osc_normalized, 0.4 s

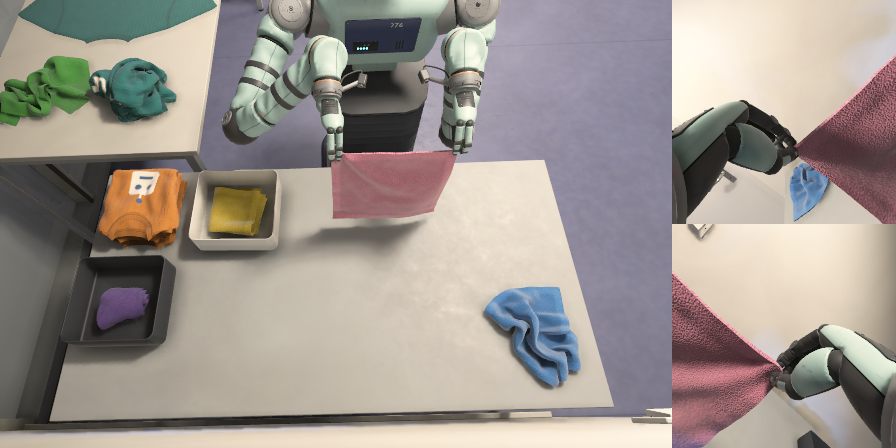R 506 -125 1068, 49 0 -87, 87 1 49, 0, tips 13 36 102, 18 48 105, 4 49 105. L 504 130 1072, 49 0 -87, -87 -1 -49, 0, tips 14 -37 102, 18 -49 105, 3 -46 103. Base. Camera 1010 -115 1797, -42 -2 -91, 2 100 -3

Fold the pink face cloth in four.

[-0.134, -0.008, -0.104, -0.001, 0.056, -0.002, 1.00, 0.000, 0.000, 0.000, 0.000, 0.000, 0.000, 0.000, 0.000, 0.000, -0.129, -0.002, -0.069, 0.003, 0.073, 0.000, 1.00, 0.000, 0.000, 0.000, 0.000, 0.000, 0.000, 0.000, 0.000, 0.000, 0.000, 0.000, 0.000]
